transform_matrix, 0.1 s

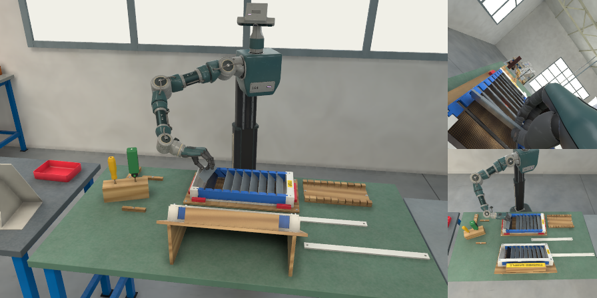R 450 -350 107, 33 45 -83, 19 83 53, 0, tips 15 31 125, 21 43 118, 5 43 114, -13 68 122, -28 70 109. Base. Camera 1923 -677 926, -87 23 -43, 26 97 0
matrix: -0.924 0.190 0.333 0.450 0.333 0.829 0.449 -0.350 -0.191 0.526 -0.829 0.107; gripper: 0.000; thumb: 0.015 0.031 0.125; index: 0.021 0.043 0.118; middle: 0.005 0.043 0.114; ring: -0.013 0.068 0.122; little: -0.028 0.070 0.109
base: 0.000 0.000 0.000

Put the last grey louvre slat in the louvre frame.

matrix: -0.935 0.194 0.296 0.450 0.319 0.825 0.466 -0.349 -0.154 0.531 -0.833 0.105; thumb: 0.017 0.049 0.119; index: 0.020 0.038 0.115; middle: 0.005 0.035 0.108
